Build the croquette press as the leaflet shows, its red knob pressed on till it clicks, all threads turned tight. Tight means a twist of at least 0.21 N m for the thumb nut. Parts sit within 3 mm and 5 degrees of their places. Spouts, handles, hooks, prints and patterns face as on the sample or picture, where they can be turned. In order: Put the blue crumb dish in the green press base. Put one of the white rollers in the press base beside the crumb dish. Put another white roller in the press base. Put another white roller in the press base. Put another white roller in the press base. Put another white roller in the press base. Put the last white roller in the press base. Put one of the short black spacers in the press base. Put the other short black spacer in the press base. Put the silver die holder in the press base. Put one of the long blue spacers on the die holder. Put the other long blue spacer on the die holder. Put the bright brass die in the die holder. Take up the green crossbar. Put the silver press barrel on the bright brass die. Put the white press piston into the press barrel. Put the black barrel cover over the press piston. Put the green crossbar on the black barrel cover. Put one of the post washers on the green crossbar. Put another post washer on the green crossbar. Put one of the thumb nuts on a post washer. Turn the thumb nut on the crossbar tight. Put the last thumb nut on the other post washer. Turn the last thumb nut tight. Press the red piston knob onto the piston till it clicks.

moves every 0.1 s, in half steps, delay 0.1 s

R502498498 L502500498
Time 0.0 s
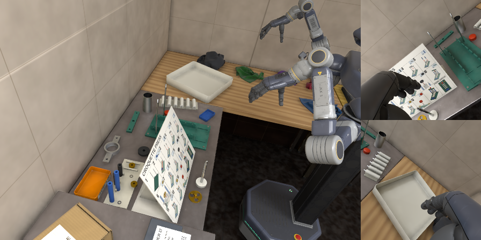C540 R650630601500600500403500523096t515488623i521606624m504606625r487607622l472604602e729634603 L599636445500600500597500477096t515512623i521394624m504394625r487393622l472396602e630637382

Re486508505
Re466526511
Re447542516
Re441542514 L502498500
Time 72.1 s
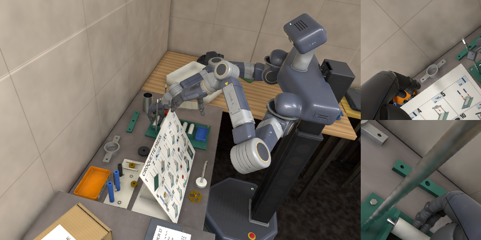C540 R490731515508600499403508525019t514529624i524563625m506563626r490543556l478542551e570664561 L524656446500600500597500476096t515512623i521394624m504394625r487393622l472396602e567638370

hold
hold
Rt501508498i499496499m500496499
Rt501500500i500499500m500499500
R502498502t500499500i500502500m500501500
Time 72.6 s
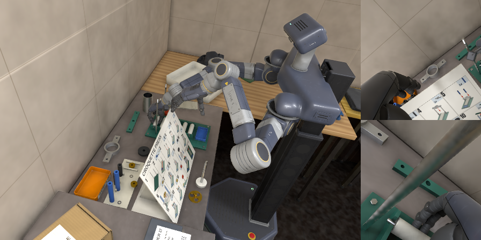C540 R490731515508600499403508525020t514528624i524563626m506563626r490543556l478542551e570664561 L524656446500600500597500476096t515512623i521394624m504394625r487393622l472396602e567638370

R502494502t500498500i500503500m500503500
R504472500t500497500i500504500m500504500
R504448500e496474504
R512428497t500499500i500502500m500503500r500499502l500499503e499458512
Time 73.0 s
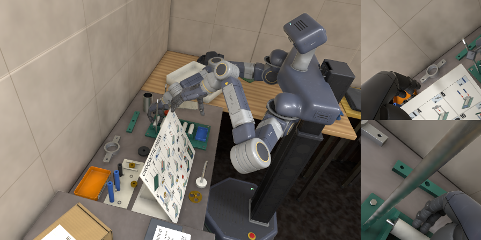C540 R490726514508600499403508525027t514525624i524567626m506567626r490543556l478542551e570661562 L524656446500600500597500476096t515512623i521394624m504394625r487393622l472396602e567638370

R528420492500498500500m500501499r500498506
R555428483500490500500r500499504l501497504
R581442478500484500500t501501500r501497504l501499505
R594454495500480502500r500498504e531476554
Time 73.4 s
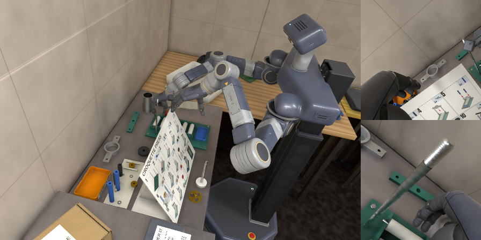C540 R501710511508600500402508518028t514525624i524568626m506568625r490541561l479539556e572654569 L524656446500600500597500476096t515512623i521394624m504394625r487393622l472396602e567638370

R597462521500478502500e546478570
R591470549500478502500r500500502l500500502e565488583
R582474570498480502500r500500502e579492586
R571476582498480500500e593494585
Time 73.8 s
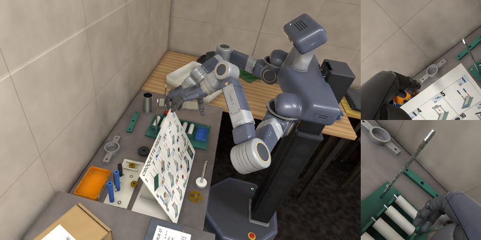C540 R518704518506600501400506504027t515526624i524568626m506568625r490539564l478539559e586650586 L524656446500600500597500476096t515512623i521394624m504394625r487393622l472396602e567638370

R565480589500478500500r500501501e600500575
R559480591500478502500e610500568
R555484593498480502500e615502556
R553484595498480502500
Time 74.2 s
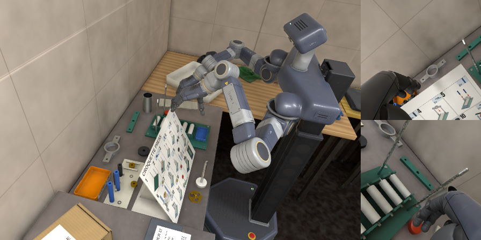C540 R533699540504600501401504487027t515526624i524568626m506568625r490540566l478539560e611650602 L524656447500600500597500476096t515512623i521394624m504394625r487393622l472396602e567638370

R553484595498480502500
R553488597500480500500
R553490597500478502500e603518506
R553492595500478502500e600520501
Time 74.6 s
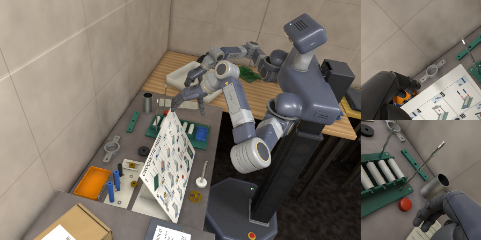C540 R545697561502600501404502471027t515526624i524568626m506568625r490540566l478539560e637654606 L524656447500600500597500476096t515512623i521394624m504394625r487393622l472396602e567638370

R555492595500480502500e582524492
R555496593500478502500e571528488
R555500593500478502500e559530485
R557506593500480500500e547526485
